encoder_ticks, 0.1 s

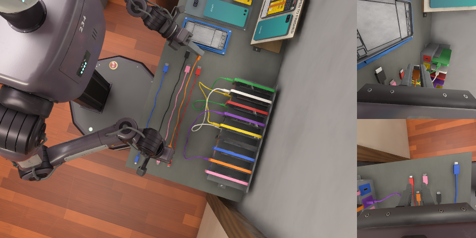R joints -12 21 -35 108 46 -79 85, 370 -201 60, 22 -20 -95, -97 0 -23, 21. L joints -34 39 -29 104 24 -1 115, 376 213 66, 87 -19 -45, 44 -12 89, 16. Torso joints 899. Base. Camera 429 -171 1334, -4 10 -99, 95 31 0
1908,2292,1649,3274,2572,1144,3018,21,1664,2491,1713,3230,2324,2039,3357,16,899,0,0,2048

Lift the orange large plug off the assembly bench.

1908,2291,1649,3273,2572,1145,3018,21,1669,2471,1703,3152,2353,2255,3368,0,899,0,0,2048
